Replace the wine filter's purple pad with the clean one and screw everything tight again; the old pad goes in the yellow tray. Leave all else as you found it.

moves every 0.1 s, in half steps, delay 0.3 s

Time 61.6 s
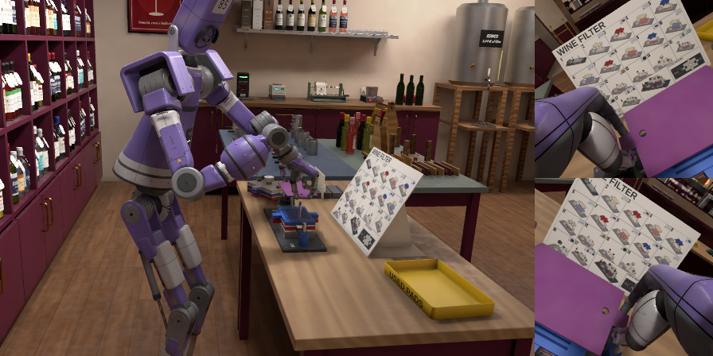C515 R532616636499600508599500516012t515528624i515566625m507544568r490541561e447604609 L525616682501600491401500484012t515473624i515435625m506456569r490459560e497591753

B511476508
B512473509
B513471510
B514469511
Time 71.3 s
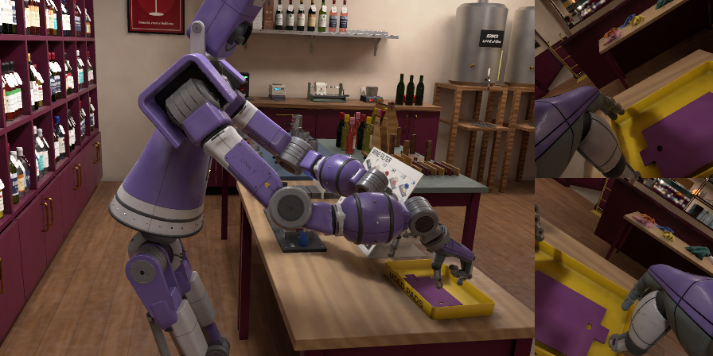C515 R615637534507599511597491522024t515520624i515574625m507543574r490540566e514590518 L604637582510599494403508478096t516512623i524395624m506394625r490460566e524585636

R479448511498486501500 L425436520517496507500t500488500i500512500m500512500e503490528
R478446513498484501500 L423438525518496509500t500487500i500511500m500512500e505490522
R475448513496482502500 L426448535523494511500t500487500i500512500m500512500
R473450513496480502500 L432462548529494512500t500489500i500512500m500512500
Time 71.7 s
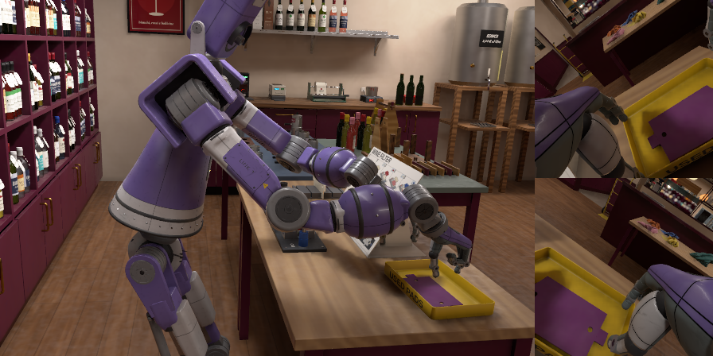C515 R611627535506599510595492529027t515518624i515576625m507543574r490540566e513590515 L591626584507600503403508477071t515496624i523413626m506408625r490460566e524584643

R472458516498480501500 L445478564531492513500t500490500i500512500m500512500
R473470513498480501500 L458494577530492516500t500491500i500512500m500513500e508476534
R473476513496480502500 L468502588530492514500t500491500i500506500m500513500e523440555
R474478515496480502500 L476502595527492513500t500491500i500505500m500506500e526418565
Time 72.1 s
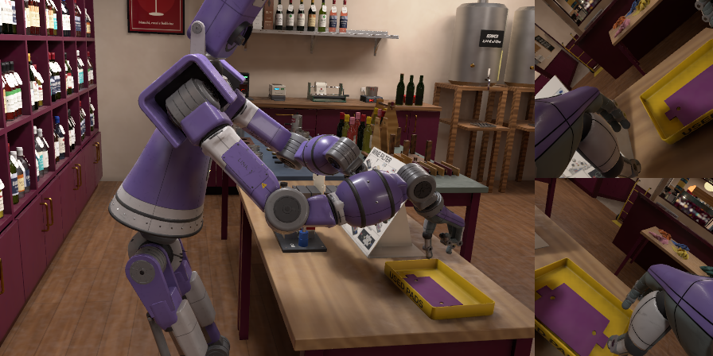C515 R606616538504600508590493542027t515518624i515576625m507543574r490540566e512589511 L575616593500598520404505474041t515482624i524429626m506424626r490460566e524582647

R474480515498478501500 L481504601524492512500t500496500i500502500m500505500e513430565
R473480513498478501500 L486504601521494512500t500496500e497452562
R473482513496480502500 L490506599521496510500t500497499i500502499m500504499e487470558
R471482514496480502500 L492506600520496508500t500498500i500500499m500501500e480480557
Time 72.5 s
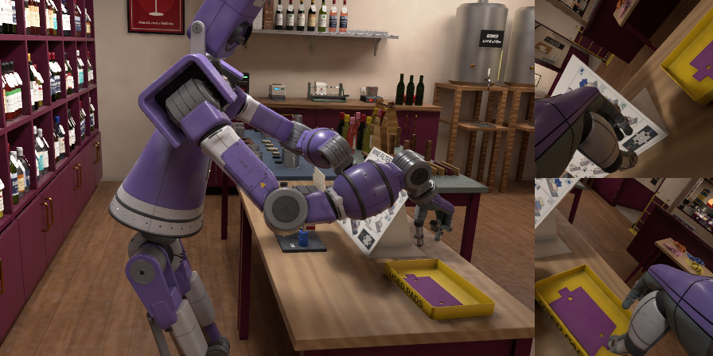C515 R600611541503600506583495555027t515518624i515576625m507543574r490540566e512588509 L568616613489592539405502469019t515471625i524438626m506436626r490460566e527569660

R471484517498480501500 L494510599517494507500e474486556
R470488515496480502500 L496510603517494507500i500499500m500499500e472486555
R471486514496480502500 L498508602517496507500e470484551
R470488515496478502500 L499510601517496507500i500500501e468484547
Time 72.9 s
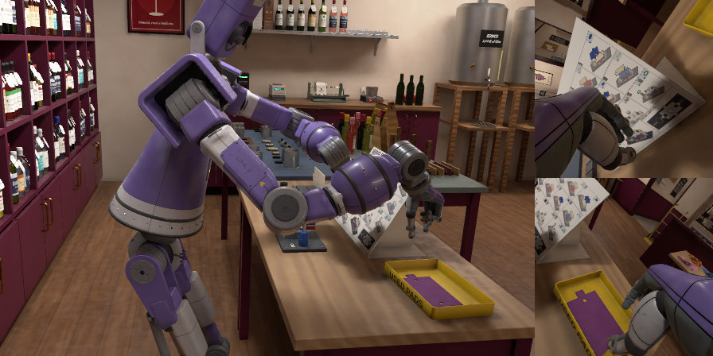C515 R594607544501600504574496567027t515518624i515576625m507543574r490540566e511588508 L566617634482584551406501466014t515468624i524439625m506439625r490460566e523564673

R468492516498478501500 L502512602516496505500e469486545
R471496517498480501500 L502514597514496506500e471488539
R476498514498484501500 L502512580512498505500e475490530
R480496510498488501500 L504506561508498503500
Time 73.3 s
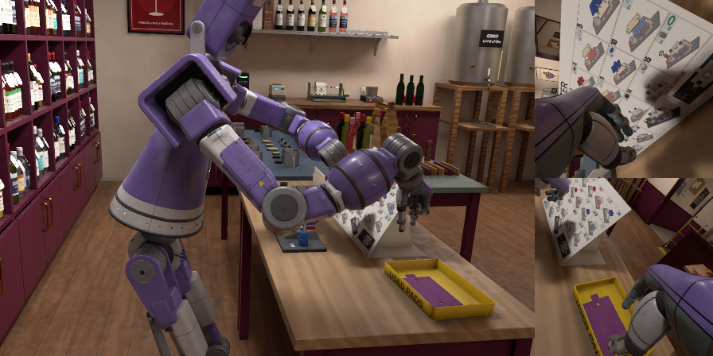C515 R587605547501600501562499578027t515518624i515576625m507543574r490540566e511588506 L565619657476576560407500463015t515468625i524438625m506439625r490460566e517561683

R488502504498494501500 L501506533
R496502502
L500498500
hold
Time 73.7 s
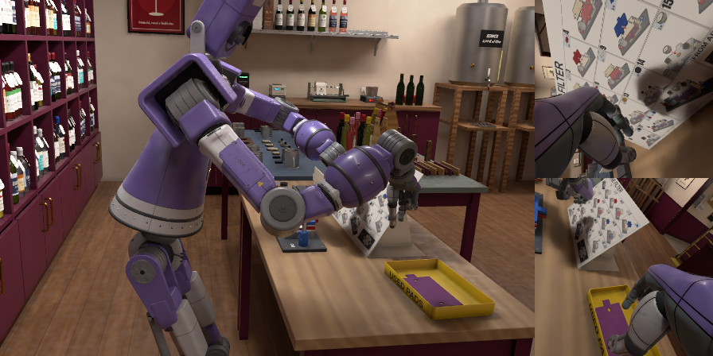C515 R582604550500600500554500584027t515518624i515576625m507543574r490540566e510588506 L565621672472571565408500461015t515468625i524439626m506439625r490460566e512560688

hold
hold
B500501500
B499503499
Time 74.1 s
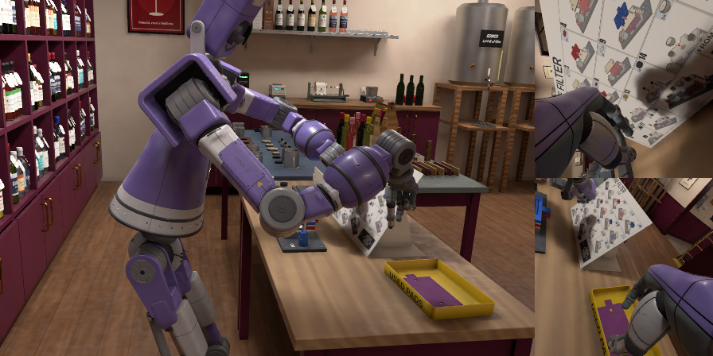C515 R582604550500600500554500584027t515518624i515576625m507543574r490540566e510588506 L565621673473571565408500461015t515468625i524439626m506439625r490460566e512559688

B497506498
B495510497
B494513495
B493516494
B492519493
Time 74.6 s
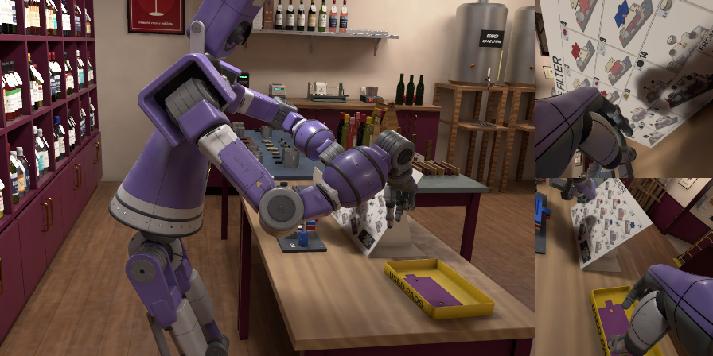C515 R582604551500600500554500584027t515518624i515576625m507543574r490540566e509588507 L565621674473571565408500462015t515468625i524439626m506439625r490460566e512559689

B491522493
B489525492
B488528491
B487530489
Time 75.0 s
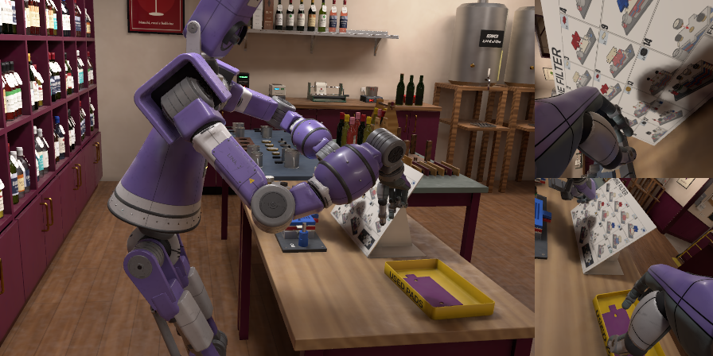C515 R578604556500600500556500583027t515518624i515576625m507543574r490540566e505588513 L563621679474571566407500463015t515468625i524439626m506439625r490460566e511559695

B486532489
B485534488
B485536488
B485537488
